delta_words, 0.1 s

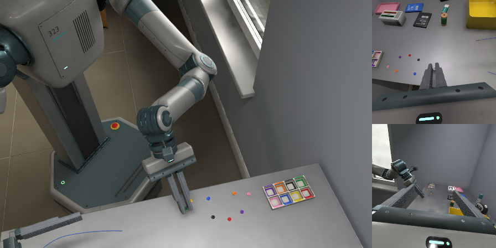R -225 695 207, 92 7 37, 37 3 -93, 128. L -20 866 367, 28 79 -55, -89 0 -46, 10. Camera 899, -2 80 60, 100 2 0

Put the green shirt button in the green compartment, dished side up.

R right 0 tipaway 0 L right 58 up 18 away 18 ccw 7 close 2
